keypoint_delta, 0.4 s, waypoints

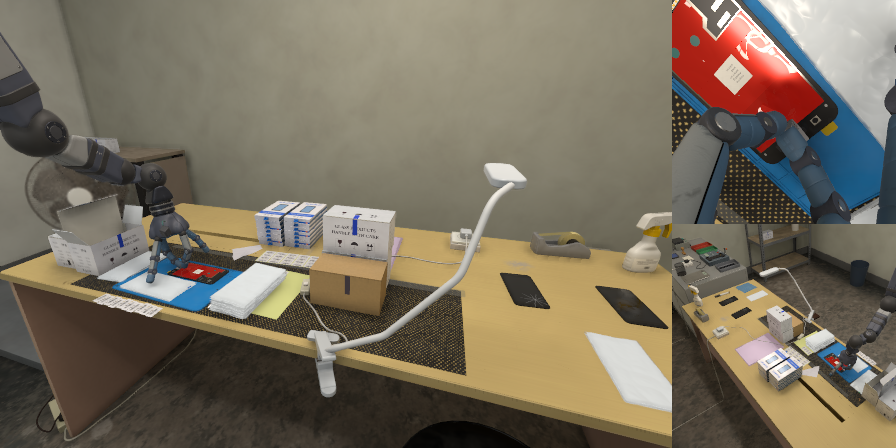R -438 426 800, 19 98 -11, -92 22 34, 0, tips 0 -8 145, 101 0 140, 0 3 143, -99 0 140. Base. Camera 445, 0 36 93, 100 0 0

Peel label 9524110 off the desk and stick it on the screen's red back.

R500505500t500505498i497500502m500496498r509500505 B500500500
